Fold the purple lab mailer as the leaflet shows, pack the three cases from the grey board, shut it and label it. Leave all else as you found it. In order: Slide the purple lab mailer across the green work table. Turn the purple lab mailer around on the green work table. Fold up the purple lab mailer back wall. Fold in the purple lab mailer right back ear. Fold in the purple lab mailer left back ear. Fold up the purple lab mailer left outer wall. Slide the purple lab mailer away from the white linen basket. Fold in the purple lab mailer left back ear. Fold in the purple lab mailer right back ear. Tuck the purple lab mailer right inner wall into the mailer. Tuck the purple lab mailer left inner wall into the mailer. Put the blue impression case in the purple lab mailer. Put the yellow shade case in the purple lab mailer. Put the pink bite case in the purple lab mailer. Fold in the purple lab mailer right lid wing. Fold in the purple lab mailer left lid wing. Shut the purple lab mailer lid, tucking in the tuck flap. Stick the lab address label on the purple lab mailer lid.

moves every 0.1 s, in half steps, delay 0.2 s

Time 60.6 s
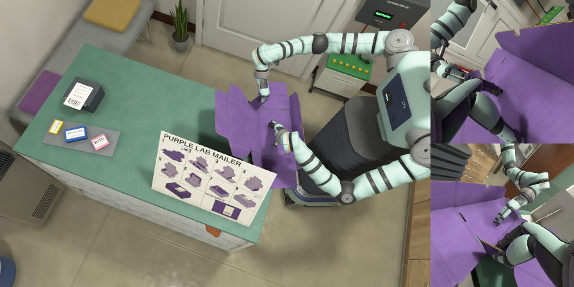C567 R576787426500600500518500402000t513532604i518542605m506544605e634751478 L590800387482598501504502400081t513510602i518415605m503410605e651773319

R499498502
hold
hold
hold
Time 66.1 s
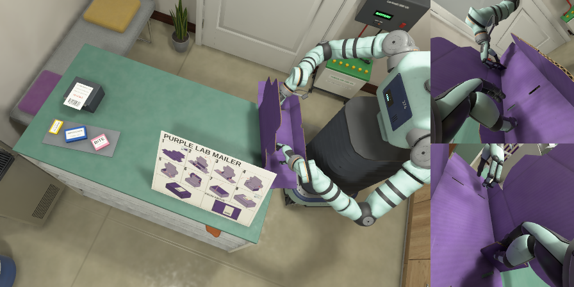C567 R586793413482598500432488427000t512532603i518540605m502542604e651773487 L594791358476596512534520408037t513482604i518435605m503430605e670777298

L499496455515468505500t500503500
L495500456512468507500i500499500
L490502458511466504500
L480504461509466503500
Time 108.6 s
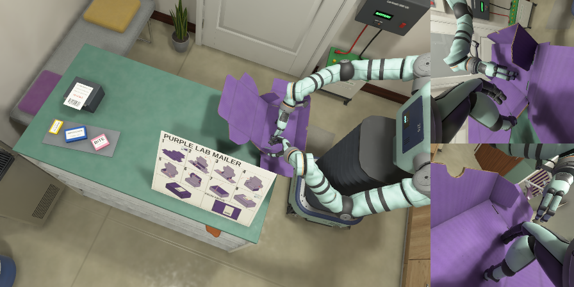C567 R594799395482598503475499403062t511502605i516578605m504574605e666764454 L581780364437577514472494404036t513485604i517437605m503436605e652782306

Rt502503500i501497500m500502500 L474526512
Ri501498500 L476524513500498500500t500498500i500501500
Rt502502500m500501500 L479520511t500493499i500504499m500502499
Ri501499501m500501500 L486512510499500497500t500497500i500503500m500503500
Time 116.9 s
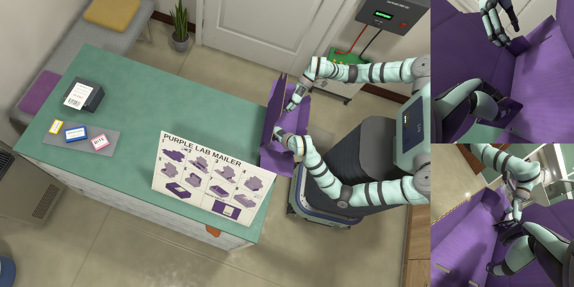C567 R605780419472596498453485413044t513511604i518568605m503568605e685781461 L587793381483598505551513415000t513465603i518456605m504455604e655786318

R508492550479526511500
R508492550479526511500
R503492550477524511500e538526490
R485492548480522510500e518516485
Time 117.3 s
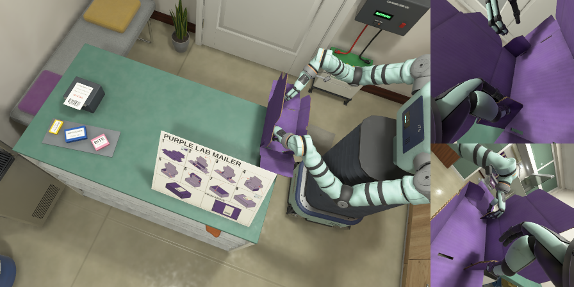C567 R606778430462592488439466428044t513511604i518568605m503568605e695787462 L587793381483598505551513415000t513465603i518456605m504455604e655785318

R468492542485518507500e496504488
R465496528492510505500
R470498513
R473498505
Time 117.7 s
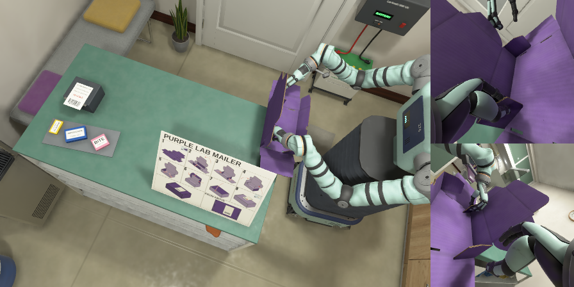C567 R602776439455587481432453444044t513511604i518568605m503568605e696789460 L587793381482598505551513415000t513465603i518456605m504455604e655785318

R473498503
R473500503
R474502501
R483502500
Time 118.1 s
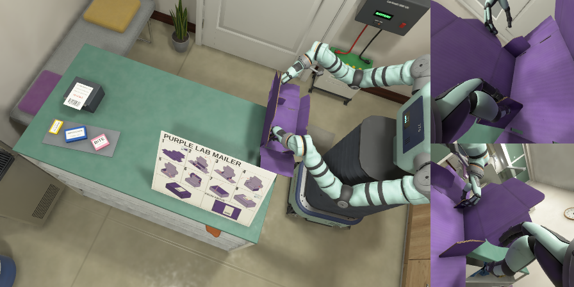C567 R596776441454587481432452444044t513511604i518568605m504567605e691786460 L587793381482598504551513415000t513465603i518456605m504455604e655785318

hold
R504500499m499502500
R513498498
R529498496m499502501
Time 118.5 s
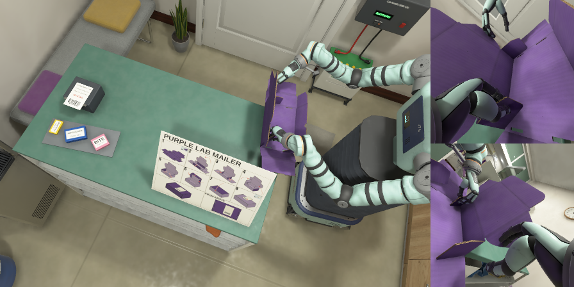C567 R594777441454587481432452444044t513511604i518568605m504567605e691786459 L587793381482598505551513415000t513464603i518456605m504455604e655785318

R546496495t500499500i500501500m500503501e533518503
R563498495498500493500m500502500e542520509
R578500496496500488500t500497500i500502500e551516518
R589502496495500483500t500498500e558512527
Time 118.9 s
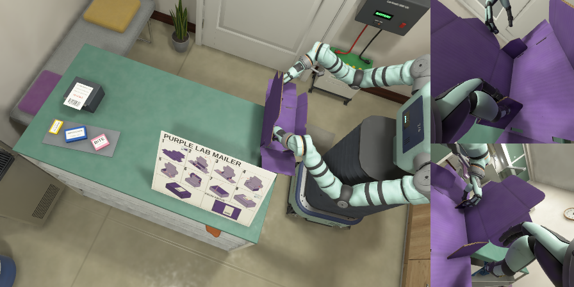C567 R602776440454587482432452444046t513510604i518568605m503570606e698789461 L587793381483598505551513415000t513464603i518456605m504455604e655786318

R596504492497500480500e563508531
R595510477496498482500e565510519
R587514459497498486500e563516503
R570516447e552520487
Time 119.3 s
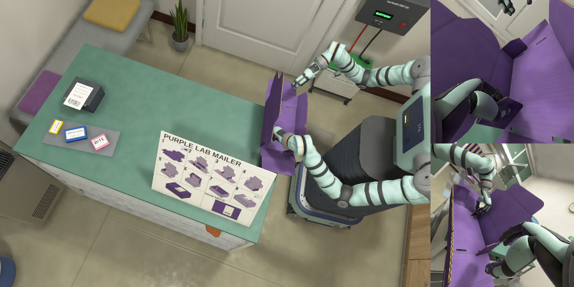C567 R625778438466592479426460446049t513508604i518570605m503570605e712792466 L587793381483598504551513415000t513465603i518456605m504456604e655785318

R551514446e539520476
R527506465
R507502488
hold
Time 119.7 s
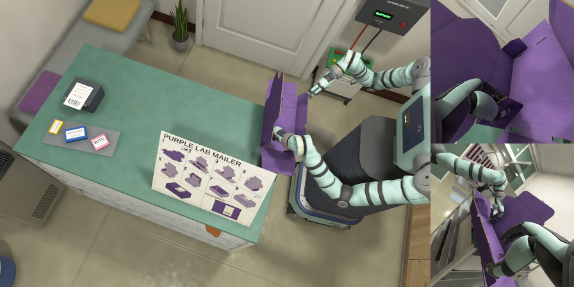C567 R637781428468592479425462446049t513508604i518570605m503570605e721796462 L587793381483598505551513415000t513464603i518456605m504455604e655786318

hold
R485514505499498497500
R471532511499494497500
R466536511500494500500
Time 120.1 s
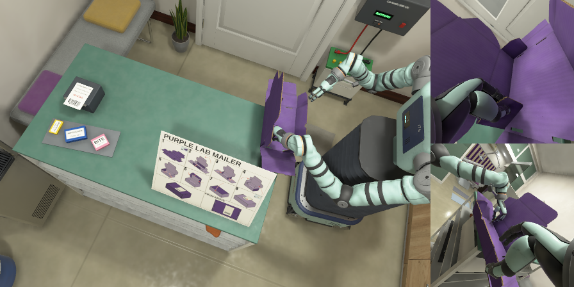C567 R636783428470593478425463446049t513508604i518570605m503570605e720796462 L587793381482598505551513415000t513464603i518456605m504455604e655786318

R466534511500494500500
R464530511500494500500
R464524511500490500500e474496495
R466508507500480500500
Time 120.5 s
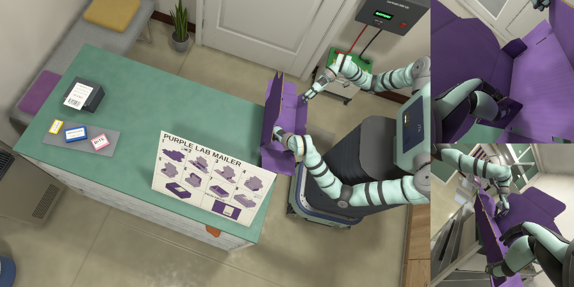C567 R628791431471593476428463442049t513508604i518570605m503570605e717796461 L587793381482598505551513415000t513464603i518456605m504455604e655786318

R468490501500472500500
R471484498500468500500
R474482497500466500500
R477484494500464500500
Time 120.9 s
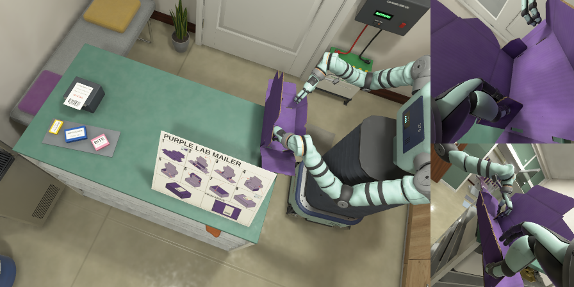C567 R622791431476593471438463431049t513508604i518570605m503570605e707791465 L587793381482598504551513415000t513464603i518456605m504455604e655785318

R479486488500464500500
R478486484500466500500t498501500e446472502
R480488480500466500500
R482488474500466500500t498502500
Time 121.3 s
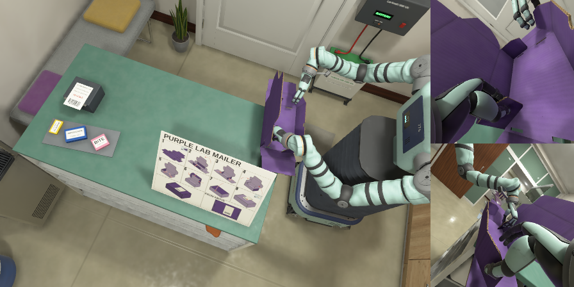C567 R617788429485593466460462416051t514507604i518570605m503570605e695784468 L587793381482598504551513415000t513464603i518456605m504455604e655786318

R484486469500466500500
R488488457500466500500t499503500
R493492449500468500500
R503498446504472499500t500504500
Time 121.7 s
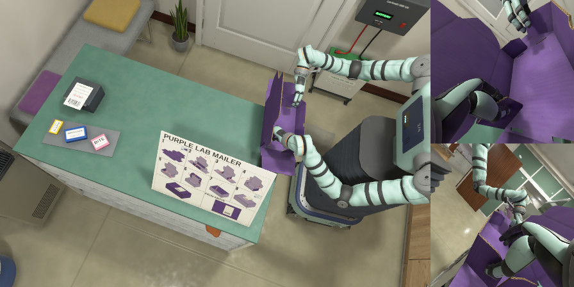C567 R614786423494593462483462409051t512506604i518570605m503570605e684777466 L587793381482598504551513415000t513465603i518456605m504456604e655786318

R511504446508478501500
R514506454504486499500
R516506467500490500500
R511504483
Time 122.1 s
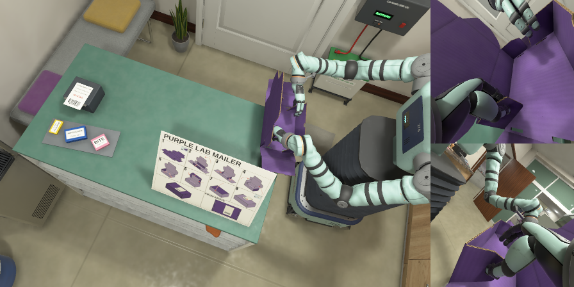C567 R616786410502594466503466406049t512508604i518570605m503570605e679775461 L587793381483598505551513415000t513464603i518456605m504455604e655786318

hold
hold
hold
Rt501501500
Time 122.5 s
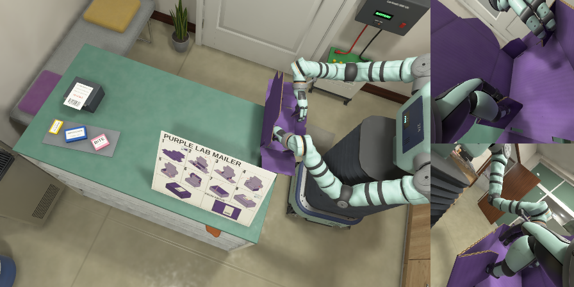C567 R618787408502594465505465406048t512509604i518570605m503570605e679776461 L587793381483598505551513415000t513464603i518456605m504455604e655786318

hold
hold
Rt501500500
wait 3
R498498506
R489494526498506499500t500499500
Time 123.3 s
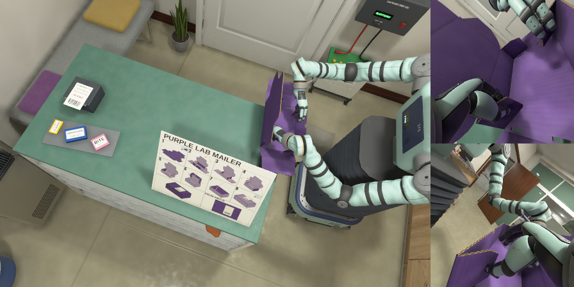C567 R618787408502594465505465406048t513509604i518570605m503570605e679776461 L587793381483598505551513415000t513464603i518456605m504455604e655786318

R480488548494512500500e505496510
R485490558489518500500
R495492562487522500500
R504482554487526502500
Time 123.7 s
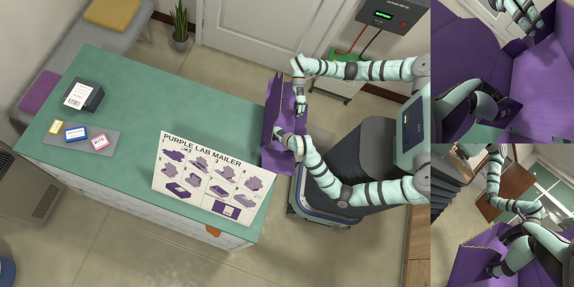C567 R615785415500592462499462408049t513508604i518570605m503570605e681776463 L587793381483598505551513415000t513464603i518456605m504455604e655785318

R509472546484530503500
R512464538484530503500
R513464530486528503500
R507476517490518503500
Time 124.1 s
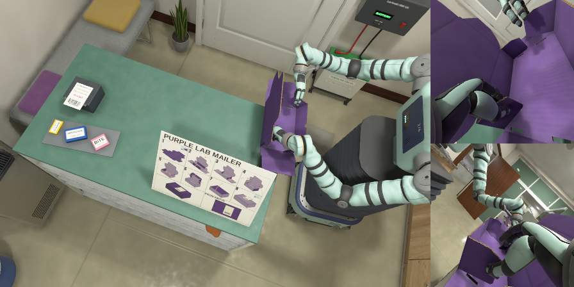C567 R616779427488587452478450416049t513508604i518570605m503570605e690780469 L587793381483598505551513415000t513464603i518456605m504455604e655785318

hold
hold
hold
R501498498
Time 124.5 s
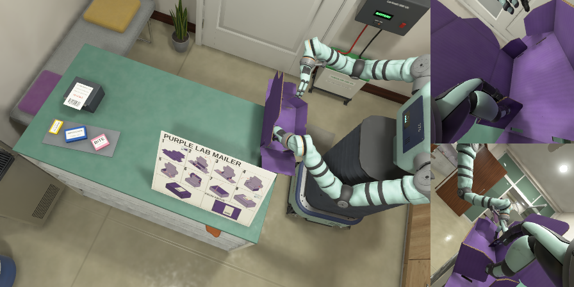C567 R616777430483585449472447420049t513508604i518570605m503570605e693781470 L587793381483598505551513415000t513464603i518456605m504455604e655785318

hold
R510510512495506502500t500501500i500499500m500499500
R527530537487516508500
R540542555481522512500t500502500i500498500e578552477
R545544559480524514500t500508500i500495500m501498500
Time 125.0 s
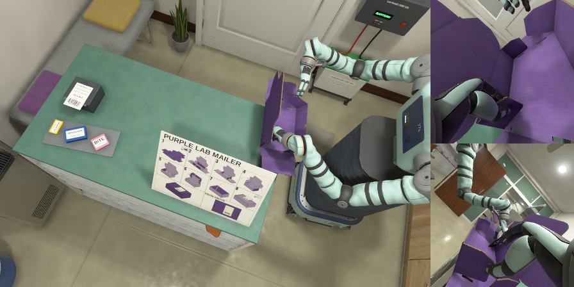C567 R618778432480583447470444423049t513508604i518570605m503570605e699785469 L587793381483598505551513415000t513464603i518456605m504455604e655785318

R544546556480524514500t500502500i500499500m500499500
R544546556478524513500t500508499i500495500m500496500
R544548556478524513500t500499500i500499500m500498500
R542548555480524514500t500503500i500498500m500499500
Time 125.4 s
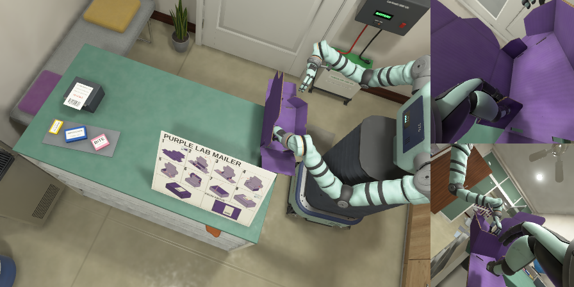C567 R627788445461570440464429439042t513513604i518567605m503569605e717795463 L587793381483598505551513415000t513464603i518456605m504455604e655785318

R537550550480524514500t500498500i500501500m500499500
R529554538480522514500t500499500e524520451
R515562523479520518500
R501570504479518522500
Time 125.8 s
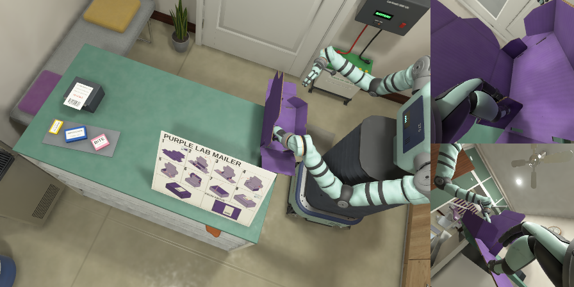C567 R636800458441553439464415462039t513514604i518565605m503566605e727800454 L587793381482598504551513415000t513464603i518456605m504455604e655785318

R489570494482516521500
R484566492484516520500
R476548496488512515500
R466524500493508508500
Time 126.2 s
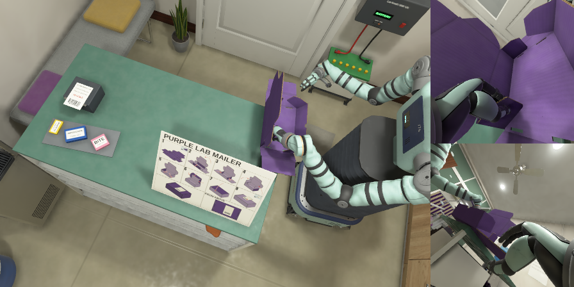C567 R635815458425532441475405480039t513513604i518566605m503566605e722802445 L587793381482598505551513415000t513464603i518456605m504455604e655786318

R463508502497506503500
R467496503
R477484504501502498500
R491468507504502495500
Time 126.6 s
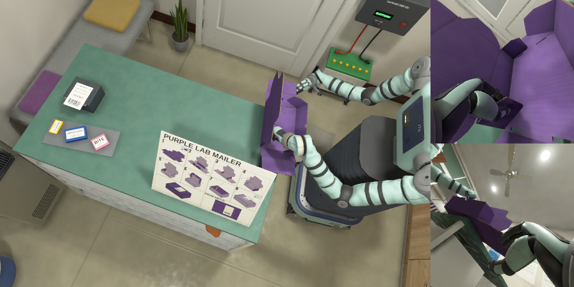C567 R628818458422526444479403485039t513513604i518566605m503566605e714800446 L587793381483598504551513415000t513464603i518456605m504455604e655786318

R500456506508500490500t500499500
R502452505509500488500m500501500
R499448504510500484500t500497500i500503500m500504500
R498444499515498476500e537500522
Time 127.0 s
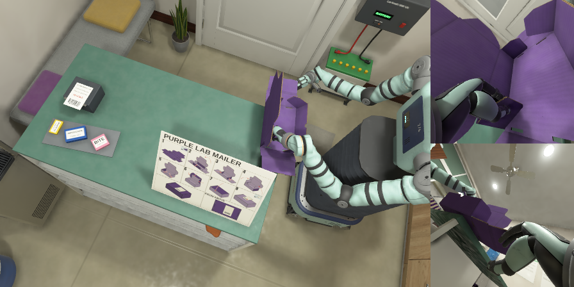C567 R626810460423533445473406480040t513513604i518566605m503565605e717801445 L587793381483598505551513415000t513464603i518456605m504455604e655786318

R499442496518498473500t500495500i500505500m500507500e541496540
R498442495520498473500m501506500e529492542
R497442490520498473500t500495500i500505500m501508500
R493446485519498471500i500506500m500504500
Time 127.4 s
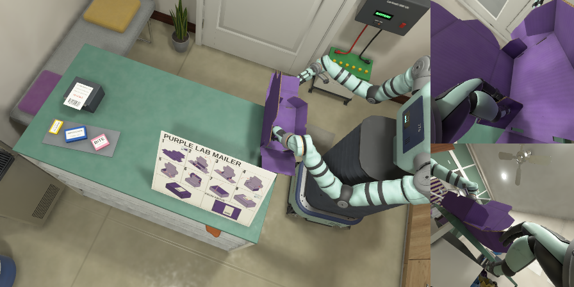C567 R626799460433556451455417467048t512509604i518569605m503571605e725800452 L587793381482598504551513415000t512464603i518456605m504455604e655785318

R490448480519500471500t500496500i500507500
R489448477520500473500t500496500i500508500m500501500
R491450473517502476500t500495500i500509500m500502500
R492456463511504481500t500494500i501512499m500505500
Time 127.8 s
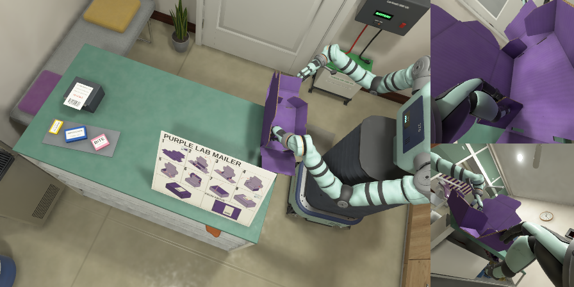C567 R625789456446574460440433456056t512505604i517573605m504575605e725795464 L587793381482598504551513415000t512464603i518456605m504455604e655785318

R493462459509506488500i501509499m500504500e481492512
R495466462507508492500t500493500i501512498m500507500e480496503
R497472467505506491500t500496500i500504500m500504500e483494505
R498482476502504494500t500495500m500505500
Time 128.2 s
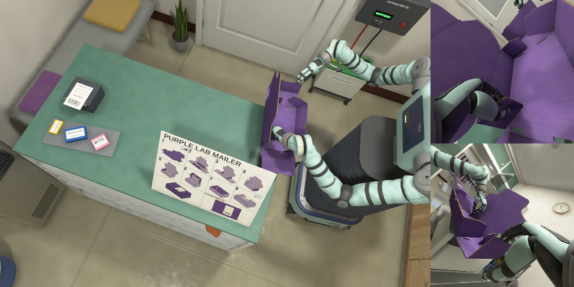C567 R624781449454584470431445453069t512499604i518584605m504579605e720793469 L587793381483598504551513415000t513464603i518456605m504455604e655786318

R498490482501504496500t500496500m500504500
R497492484501502496500
R498492489501502498500m500502500
hold
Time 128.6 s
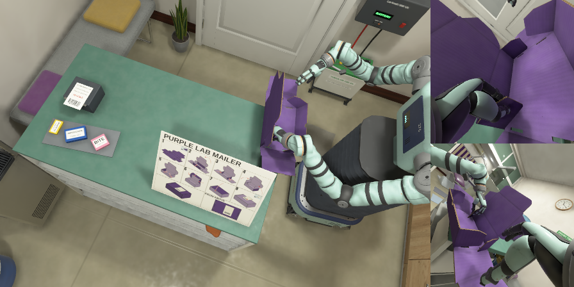C567 R624777444457586474426450455080t512493604i518587605m504585605e718792469 L587793381482598505551513415000t513464603i518456605m504455604e655785318

R499498497
hold
hold
hold
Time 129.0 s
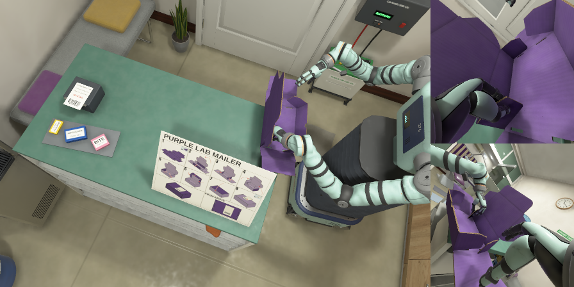C567 R624777443457587474426450455080t512492604i518587605m504586605e718792469 L587793381483598505551513415000t513464603i518456605m504455604e655785318

R473516505513492494500t500502500i500498500m500498500
R446532508525486490500t501507502i500496501
R435534510527484489500t500503500i500498500
R437534509527484489500t500505501i500497501e431470507
R447536506527486491500t500515501i500490501m500495500e439478497 L501516498
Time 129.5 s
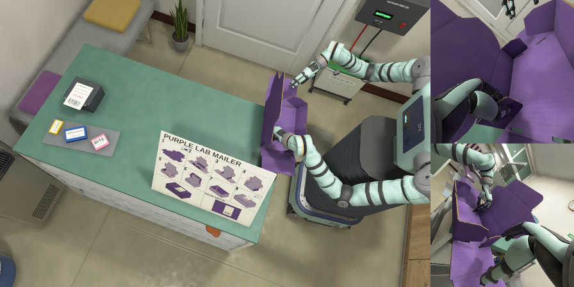C567 R614783445465592483428462442075t513496605i518584606m504585605e708787472 L587793381482598504551513415000t513464603i518456605m504455604e655785318

R455536501522488493500t500501500i500497500m500496500e454484492 L500512500
R474534490512494496500t500510501i500494501m500496500e477498487 L500508500
R492530480t500493499i500504499m500499500e498510482 L500504500
R503516475t500503500i500498500m500497500e502512484 L501504498
